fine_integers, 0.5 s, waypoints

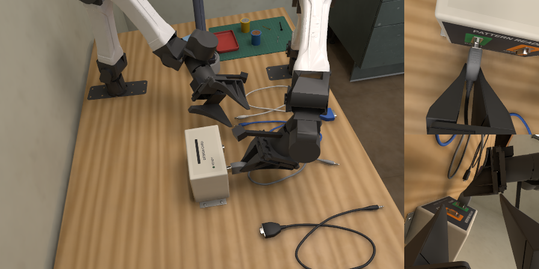R 317 75 90, 89 35 -30, 4 60 80, 75. L 458 73 62, 5 -54 -84, -100 -7 -1, 14. Camera 906 24 709, -65 -5 -76, 4 99 -10
31692,7530,9028,6099,18939,9224,7454,45822,7308,6177,19742,-18382,5897,1415

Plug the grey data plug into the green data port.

31691,7538,9032,6091,18947,9219,7454,45875,6787,6160,19730,-18474,5977,415
